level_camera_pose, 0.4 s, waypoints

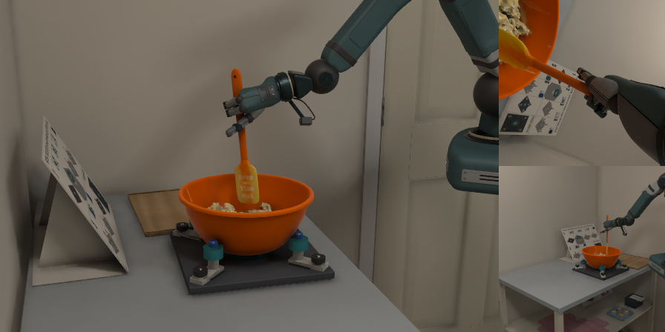R -64 300 1427, -81 38 45, -52 -11 -85, 0, tips 65 95 79, 23 46 56, 5 45 54. Base. Camera 606, 0 28 96, 100 0 0
R484575607419538545448489415000t500500500i500500500m500500500 B500500500

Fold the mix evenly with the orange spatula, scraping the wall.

R486578629426540555437489423000t499500500i500502499m500502498
